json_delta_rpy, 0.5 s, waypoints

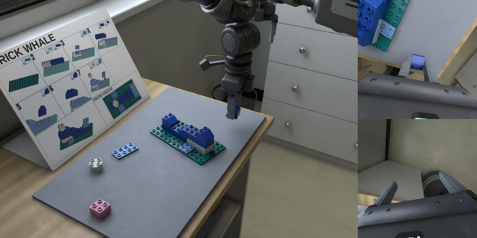R 619 -204 125, 0 0 -100, -59 -81 0, 110. L 387 87 65, 1 0 -100, 51 -86 1, 31. Base. Camera -246 713 637, 68 -47 -56, -57 -82 0

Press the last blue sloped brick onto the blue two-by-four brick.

{"right": {"position": {"x": -0.5, "y": 0.5, "z": 0.4}, "rotation": {"roll": -0.3, "pitch": -0.2, "yaw": 0.5}}, "left": {"position": {"x": -0.4, "y": 102.5, "z": 29.8}, "rotation": {"roll": 0.2, "pitch": 0.3, "yaw": -17.0}, "grip": 0.00}}
